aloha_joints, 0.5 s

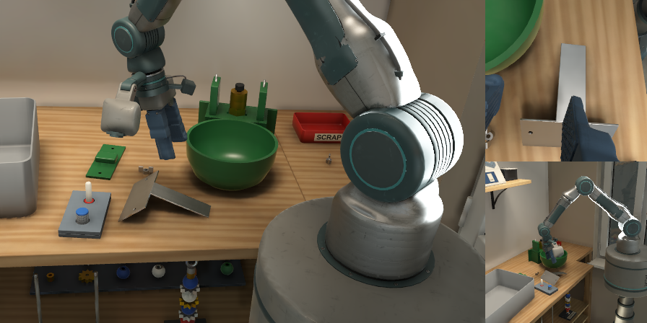R joints -54 44 99 -9 51 -22, 349 396 125, -5 -27 -96, -99 13 2, 58. Torso joints 310. Base. Camera -701 149 741, 86 8 -50, 14 -99 9
[-0.951, 0.765, 1.734, -0.151, 0.899, -0.387, 0.65, 0.310, 0.000, 0.000, 0.000]

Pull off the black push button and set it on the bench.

[-0.682, 0.708, 1.625, 0.071, 0.965, -0.190, 0.32, 0.310, 0.000, 0.000, 0.000]
